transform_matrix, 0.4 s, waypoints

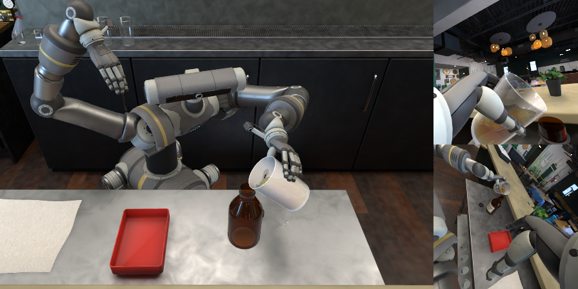R 311 -301 380, 0 0 -100, 100 0 0, 81, tips 13 -10 103, 18 89 104, 3 90 105, -11 90 102, -24 88 86. L 801 -164 248, 37 -75 -54, -76 9 -65, 81, tips 13 12 103, 17 -90 104, 3 -84 106, -11 -83 103, -23 -88 85. Camera 1132 -704 838, -56 55 -62, 71 71 0
right matrix: 0.002 1.000 -0.004 0.311 1.000 -0.002 0.002 -0.301 0.002 -0.004 -1.000 0.380; gripper: 0.081; thumb: 0.013 -0.010 0.103; index: 0.018 0.089 0.104; middle: 0.003 0.090 0.105; ring: -0.011 0.090 0.102; little: -0.024 0.088 0.086
left matrix: -0.540 -0.755 0.372 0.801 -0.650 0.093 -0.754 -0.164 0.535 -0.649 -0.541 0.248; gripper: 0.081; thumb: 0.013 0.012 0.103; index: 0.017 -0.090 0.104; middle: 0.003 -0.084 0.106; ring: -0.011 -0.083 0.103; little: -0.023 -0.088 0.085

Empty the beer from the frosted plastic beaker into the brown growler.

right matrix: 0.002 1.000 -0.003 0.310 1.000 -0.002 0.002 -0.301 0.002 -0.003 -1.000 0.380
left matrix: -0.542 -0.753 0.373 0.801 -0.650 0.094 -0.754 -0.164 0.533 -0.651 -0.541 0.249; gripper: 0.071; thumb: 0.012 -0.019 0.107; index: 0.018 -0.079 0.107; middle: 0.003 -0.072 0.106; ring: -0.010 -0.081 0.104; little: -0.023 -0.087 0.086
